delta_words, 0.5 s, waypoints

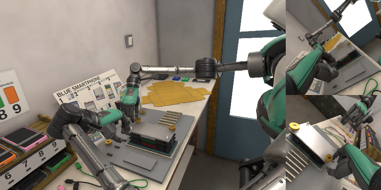R -73 386 673, 0 100 0, -31 -1 -95, 18, tips 15 23 124, 16 69 125, 6 43 74, -10 40 66, -21 39 59. L -98 328 462, 16 94 31, -46 35 -82, 17, tips 15 -31 125, 23 -63 125, 6 -63 125, -10 -41 66, -21 -39 59. Base. Camera 494, -3 38 92, 100 9 0

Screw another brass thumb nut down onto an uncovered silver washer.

R right 18 up 1 near 34 tipaway 0 open 1t500500500i500500500m500500500r500500499l500500500 L up 1 near 1 open 1t500500500i500500500m500501500r500501499l500500500 B500500500
